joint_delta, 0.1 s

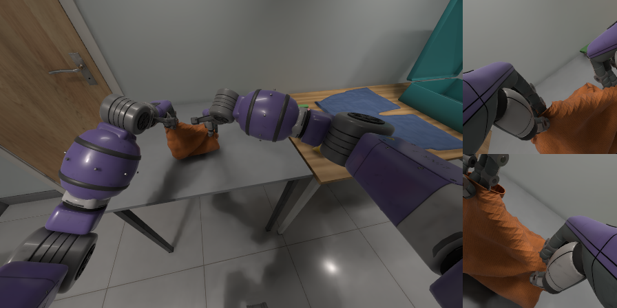R joints 100 25 -79 84 38 -61 59, 656 -27 897, 12 8 -99, 98 14 13, 0, tips 15 40 124, 21 56 125, 4 55 125, -13 50 122. L joints 69 19 -29 100 17 -73 26, 651 97 954, 32 -9 -94, -93 14 -33, 1, tips 16 -42 123, 21 -57 125, 4 -58 125, -12 -53 122. Torso joints 404. Base. Head -11 47. Camera 173 -16 1284, 67 -14 -73, -20 -98 0

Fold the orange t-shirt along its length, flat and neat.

R490526486564445493552501t500507498i500495499m500498499r500500500 L459515501562473505517499t500498499i500503499m500501499r500500500 B500500500 E501500
